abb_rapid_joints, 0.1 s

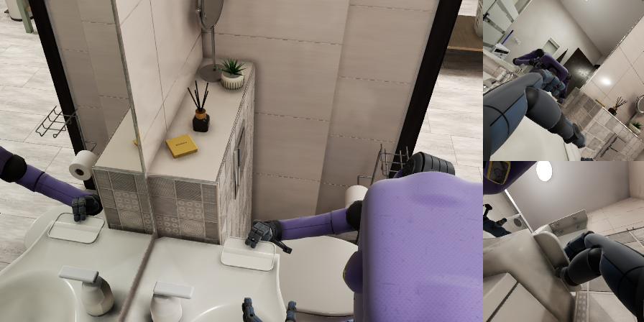R joints 23 20 -17 55 -17 87 56, 487 -197 891, 41 91 9, -4 -8 100, 1, tips 17 33 105, 26 49 107, 7 49 107. L joints -2 29 -18 144 15 -25 91, 400 103 1077, 33 -95 0, -92 -32 -24, 83, tips 17 11 104, 26 -92 107, 7 -92 107. Torso joints 334. Camera 364 656 1985, 13 -73 -67, -98 -18 0
T_ROB_R: MoveAbsJ [22.9,19.7,-17.1,55.2,-16.5,86.6,56.3], vmax, fine, tool0;
T_ROB_R: g_MoveTo 0.9;
T_ROB_R: Set_thumb [16.5,32.8,104.9];
T_ROB_R: Set_index [26.3,49.3,107.0];
T_ROB_R: Set_middle [7.2,49.3,107.0];
T_ROB_L: MoveAbsJ [-1.8,29.0,-18.3,143.9,14.6,-24.7,91.3], vmax, fine, tool0;
T_ROB_L: g_MoveTo 82.6;
T_ROB_L: Set_thumb [16.7,10.8,104.2];
T_ROB_L: Set_index [26.3,-91.8,106.6];
T_ROB_L: Set_middle [7.2,-91.8,106.6];
Set_torso [333.9];

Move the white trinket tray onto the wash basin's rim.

T_ROB_R: MoveAbsJ [22.9,19.6,-17.2,55.3,-16.6,86.5,56.2], vmax, fine, tool0;
T_ROB_R: g_MoveTo 13.9;
T_ROB_R: Set_thumb [16.5,23.8,104.9];
T_ROB_R: Set_index [26.3,57.3,106.0];
T_ROB_R: Set_middle [7.2,57.3,106.0];
